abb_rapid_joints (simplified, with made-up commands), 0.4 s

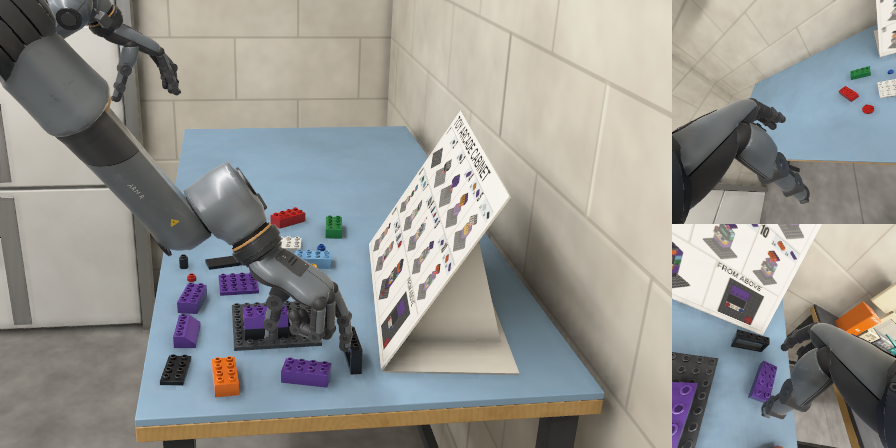R joints 3 91 -56 103 18 -44 121, 421 -562 66, 1 1 -100, 56 -83 0, 57, tips 17 -4 123, 28 96 125, 6 44 74, -13 40 67. L joints 17 23 -30 123 6 -95 41, 528 121 248, 0 0 -100, -100 0 0, 96, tips 17 13 122, 29 -106 123, 6 -107 125, -18 -107 121. Torso joints 794. Base. Camera -115 -1295 617, 57 72 -39, 79 -61 2
T_ROB_R: MoveAbsJ [3.0,91.2,-55.9,102.9,18.1,-43.9,121.1], v10, fine, tool0;
T_ROB_R: g_MoveTo 57.3;
T_ROB_R: Set_thumb [16.8,-3.8,123.3];
T_ROB_R: Set_index [28.1,96.1,124.6];
T_ROB_R: Set_middle [5.6,44.0,74.5];
T_ROB_R: Set_ring [-13.1,40.3,66.8];
T_ROB_L: MoveAbsJ [16.6,23.0,-30.5,123.1,5.7,-94.6,41.4], v10, fine, tool0;
T_ROB_L: g_MoveTo 96.0;
T_ROB_L: Set_thumb [16.9,12.6,122.0];
T_ROB_L: Set_index [29.1,-106.0,123.5];
T_ROB_L: Set_middle [5.6,-106.9,124.6];
T_ROB_L: Set_ring [-18.0,-107.0,121.0];
Set_torso [793.7];
Set_base [0.0,0.0,0.0];

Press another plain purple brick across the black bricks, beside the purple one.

T_ROB_R: MoveAbsJ [3.1,90.3,-56.0,102.2,17.5,-44.2,121.2], v20, fine, tool0;
T_ROB_R: g_MoveTo 57.5;
T_ROB_R: Set_thumb [16.7,-3.8,123.2];
T_ROB_R: Set_index [28.0,96.0,124.5];
T_ROB_R: Set_middle [5.6,44.1,74.2];
T_ROB_R: Set_ring [-13.2,40.4,66.3];
